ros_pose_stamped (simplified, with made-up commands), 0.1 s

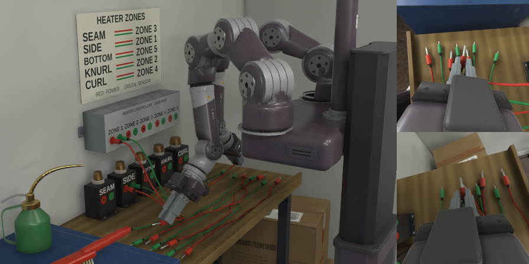R 395 -300 73, -2 -70 -71, -100 3 1, 13. L 329 224 68, 18 68 -70, 96 -26 0, 13. Base. Camera -485 1351 680, 52 -82 -26, -85 -53 -1
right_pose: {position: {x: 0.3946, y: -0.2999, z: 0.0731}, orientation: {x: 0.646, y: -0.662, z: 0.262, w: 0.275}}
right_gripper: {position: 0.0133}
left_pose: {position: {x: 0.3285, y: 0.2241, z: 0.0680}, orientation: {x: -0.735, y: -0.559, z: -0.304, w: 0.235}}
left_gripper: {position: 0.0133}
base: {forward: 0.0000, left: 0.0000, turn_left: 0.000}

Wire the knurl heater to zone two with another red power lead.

right_pose: {position: {x: 0.3941, y: -0.2847, z: 0.0791}, orientation: {x: 0.699, y: -0.606, z: 0.284, w: 0.251}}
right_gripper: {position: 0.0000}
left_pose: {position: {x: 0.3092, y: 0.2185, z: 0.0846}, orientation: {x: -0.768, y: -0.513, z: -0.316, w: 0.216}}
left_gripper: {position: 0.0000}
